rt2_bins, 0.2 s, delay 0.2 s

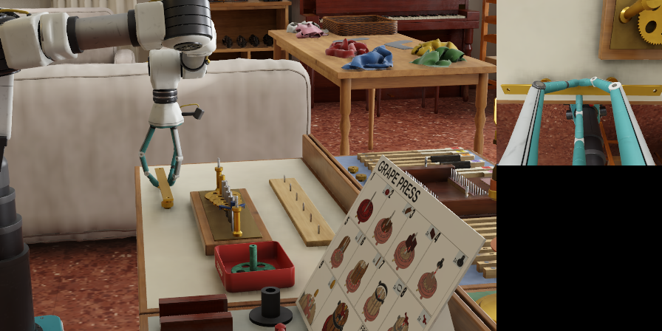R 433 -2 43, 0 0 -100, -61 -79 0, 13, tips 0 -5 198, 4 1 199, -25 15 199. Camera 84 -1965 616, 26 93 -26, 96 -28 -2

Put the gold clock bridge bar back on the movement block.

0 128 128 138 128 128 128 255 128 128 128 128 128 128 128 128 128
